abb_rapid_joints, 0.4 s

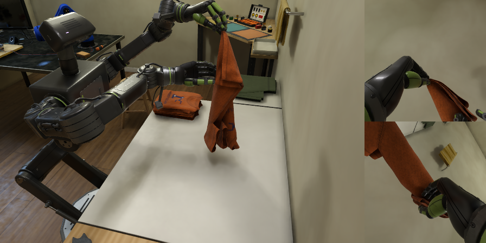R joints 115 29 -95 110 25 -55 -12, 588 -13 386, 98 -21 8, 22 96 -18, 26, tips 15 26 124, 21 67 125, 4 67 125, -12 68 122, -27 70 110. L joints 123 30 -81 88 50 -51 59, 595 35 544, 77 -29 -58, -54 19 -82, 0, tips 13 -39 126, 16 -54 126, 4 -50 127, -12 -47 122, -28 -49 109. Torso joints 323. Base. Camera 697 -836 776, -22 80 -56, 97 25 -2
T_ROB_R: MoveAbsJ [114.6,29.0,-94.7,109.6,25.3,-55.3,-12.5], vmax, fine, tool0;
T_ROB_R: g_MoveTo 26.2;
T_ROB_R: Set_thumb [14.7,26.2,124.1];
T_ROB_R: Set_index [21.0,67.4,125.2];
T_ROB_R: Set_middle [4.1,67.4,125.1];
T_ROB_R: Set_ring [-12.1,67.9,121.7];
T_ROB_R: Set_little [-27.4,70.0,109.6];
T_ROB_L: MoveAbsJ [123.4,29.8,-80.7,88.0,49.9,-51.1,59.3], vmax, fine, tool0;
T_ROB_L: g_MoveTo 0.0;
T_ROB_L: Set_thumb [13.3,-39.3,126.2];
T_ROB_L: Set_index [16.5,-54.1,126.3];
T_ROB_L: Set_middle [3.7,-50.3,127.0];
T_ROB_L: Set_ring [-12.4,-47.0,121.9];
T_ROB_L: Set_little [-27.9,-48.5,109.1];
Set_torso [322.6];
Set_base [0.0,0.0,0.0];

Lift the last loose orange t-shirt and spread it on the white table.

T_ROB_R: MoveAbsJ [114.6,29.0,-94.8,109.6,25.3,-55.3,-12.4], vmax, fine, tool0;
T_ROB_R: Set_thumb [15.0,26.4,123.9];
T_ROB_R: Set_index [21.0,67.5,125.0];
T_ROB_R: Set_middle [4.1,67.7,125.3];
T_ROB_R: Set_little [-27.3,69.8,109.6];
T_ROB_L: g_MoveTo 0.4;
T_ROB_L: Set_thumb [17.7,-70.5,114.3];
T_ROB_L: Set_index [19.6,-34.8,119.4];
T_ROB_L: Set_middle [4.7,-41.1,122.4];
T_ROB_L: Set_ring [-12.4,-47.4,121.9];
T_ROB_L: Set_little [-27.8,-48.5,109.1];
Set_base [0.0,0.2,0.0];
